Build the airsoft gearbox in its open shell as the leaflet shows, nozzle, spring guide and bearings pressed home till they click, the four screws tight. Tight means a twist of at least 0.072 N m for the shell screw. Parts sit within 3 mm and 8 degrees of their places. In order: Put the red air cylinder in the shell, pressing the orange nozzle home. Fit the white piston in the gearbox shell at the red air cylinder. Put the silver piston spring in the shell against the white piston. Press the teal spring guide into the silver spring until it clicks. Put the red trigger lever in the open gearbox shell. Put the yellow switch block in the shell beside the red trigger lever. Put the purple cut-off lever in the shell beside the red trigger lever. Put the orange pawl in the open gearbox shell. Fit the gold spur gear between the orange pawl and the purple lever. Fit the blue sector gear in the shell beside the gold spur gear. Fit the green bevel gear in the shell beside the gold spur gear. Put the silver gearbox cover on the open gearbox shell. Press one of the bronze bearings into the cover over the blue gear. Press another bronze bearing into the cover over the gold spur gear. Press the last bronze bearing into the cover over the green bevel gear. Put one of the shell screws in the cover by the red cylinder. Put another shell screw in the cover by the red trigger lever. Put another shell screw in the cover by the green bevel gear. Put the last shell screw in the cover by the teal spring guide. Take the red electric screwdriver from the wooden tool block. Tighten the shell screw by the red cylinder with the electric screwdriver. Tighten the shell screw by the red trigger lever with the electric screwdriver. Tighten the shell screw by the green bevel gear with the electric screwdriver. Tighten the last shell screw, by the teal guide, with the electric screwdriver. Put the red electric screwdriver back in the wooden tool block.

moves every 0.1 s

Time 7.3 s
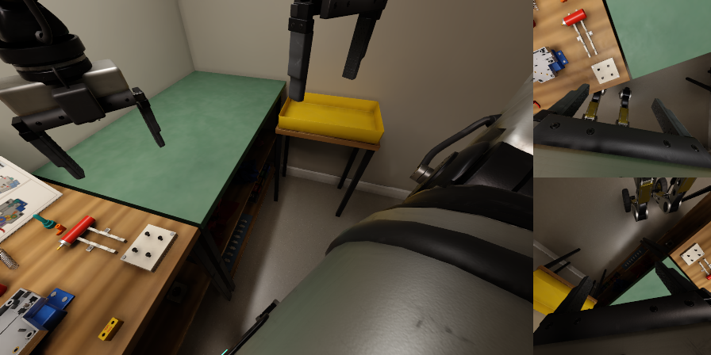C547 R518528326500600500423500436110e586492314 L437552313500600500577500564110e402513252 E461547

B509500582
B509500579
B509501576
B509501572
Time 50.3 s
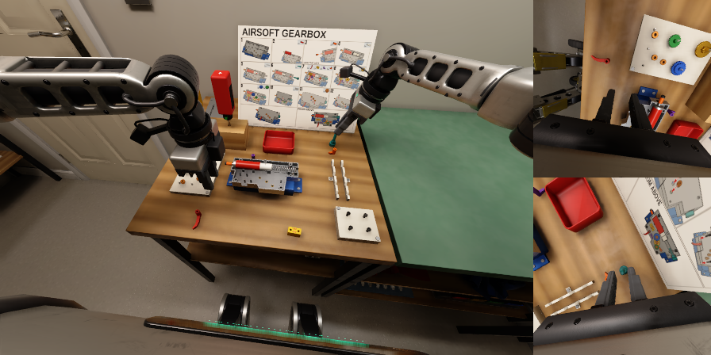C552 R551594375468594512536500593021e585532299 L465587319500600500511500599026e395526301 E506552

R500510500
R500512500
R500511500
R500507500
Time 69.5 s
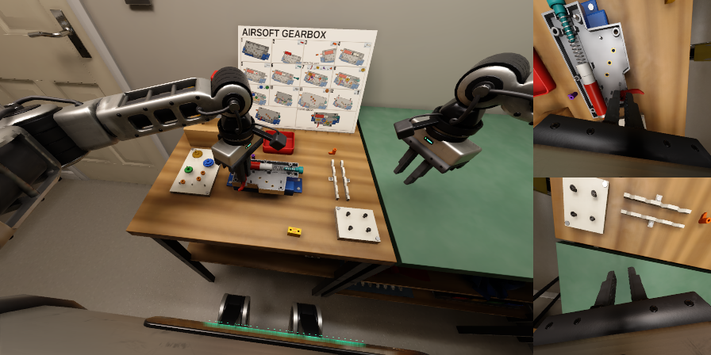C552 R576587323500600500468500595022e619527266 L482594328500600500445500416010e413547309 E506552

L500505500
L500506500
L500505500
L500504500
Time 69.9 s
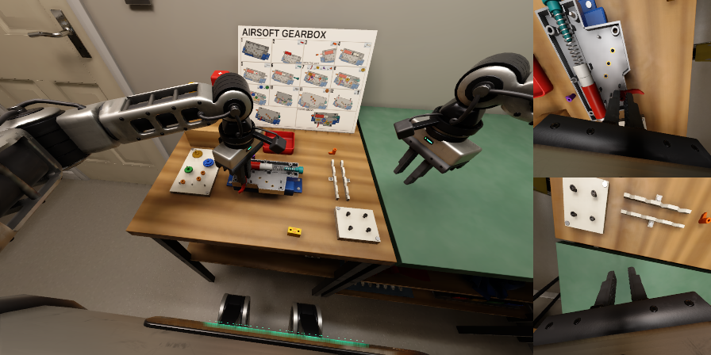C552 R576587323500600500468500595022e619527265 L482596328500600500445500416010e413548309 E506552

L500503500
hold
hold
L500501500499500500507
hold
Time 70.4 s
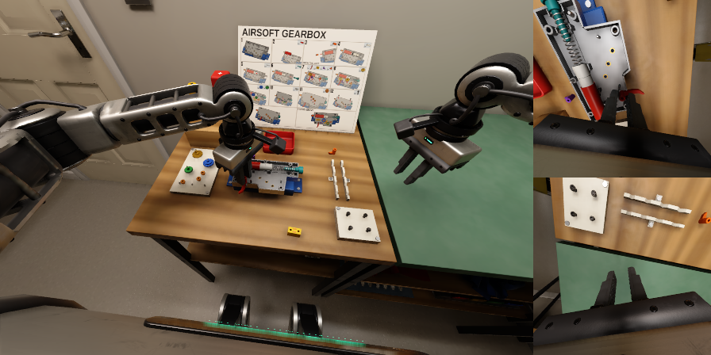C552 R576587323500600500468500595022e619527266 L482597328500600500445499416017e413548309 E506552

hold
L500500500
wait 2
L500489500
L503479497500503500527
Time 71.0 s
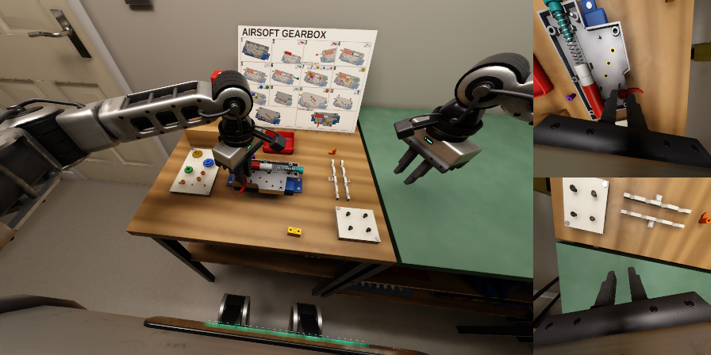C552 R576587323500600500467500595022e619527265 L482594328500600500445500417018e413547309 E506552

L515479485501516500500
L528486472500530500500
L535493464500538500500
L536499463500540500500
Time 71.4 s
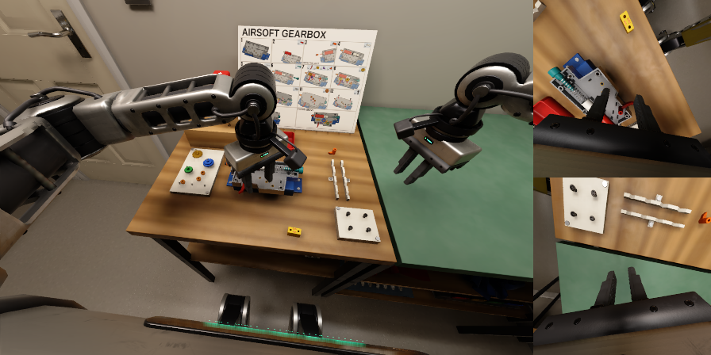C552 R576587323500600500467500595022e619527266 L494589316500600500414500448044e421545312 E506552

L536504463500540500500
L536508463500540500500
L535516464499539499500
L531523468499535499500
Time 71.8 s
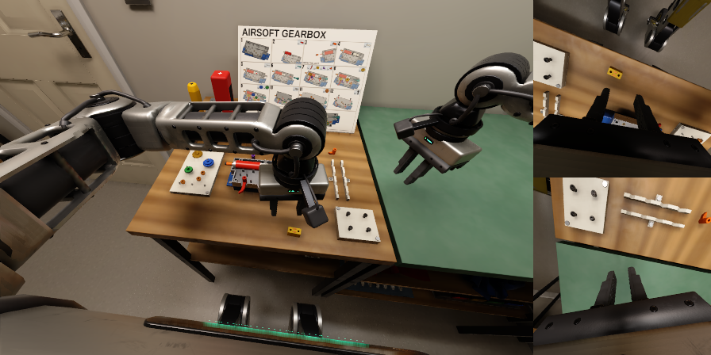C552 R576587323500600500467500595022e619527266 L509594301500600500400500504044e437547315 E506552

L520526479500522500500
L509525490500509500500
L502515498
L500506500
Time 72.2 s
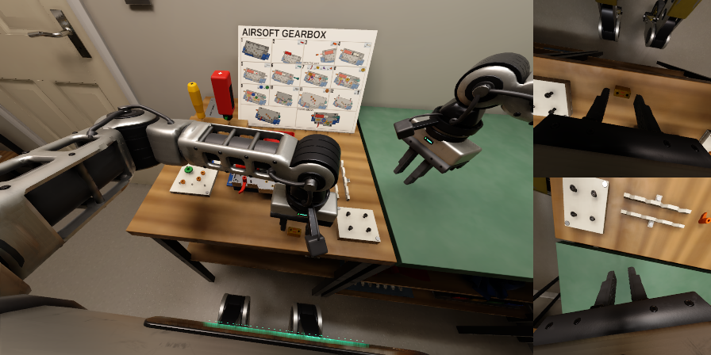C552 R576587323500600500467500595022e619527265 L513602297500600500402500518044e443551314 E506552

L500500501500500499500
hold
L500499500500500500500
hold
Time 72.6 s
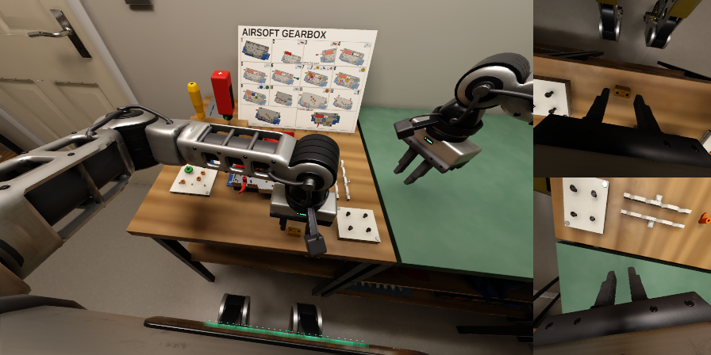C552 R576587323500600500467500595022e619527265 L513602297500600500402500518044e442551314 E506552

L500500500
hold
L500501500
L500504500
L500507500
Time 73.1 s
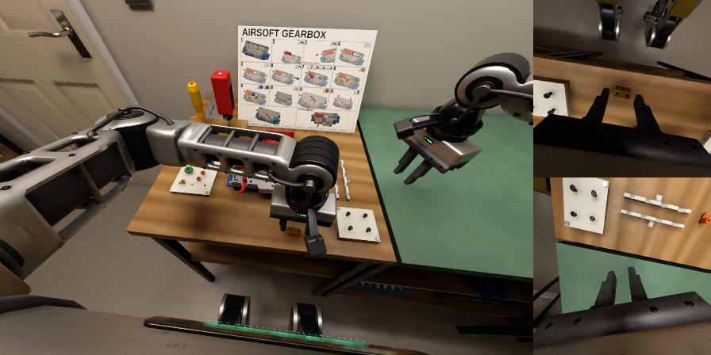C552 R576587323500600500468500595022e619527266 L513603297500600500402500518044e442552314 E506552

L500509499
L500508499
L500505499
L500502500
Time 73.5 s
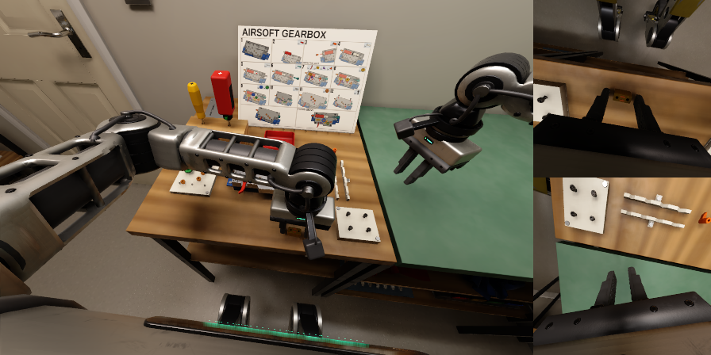C552 R576587323500600500468500595022e619527265 L513606297500600500402500518044e442553313 E506552

hold
L500500500500500500480
hold
hold
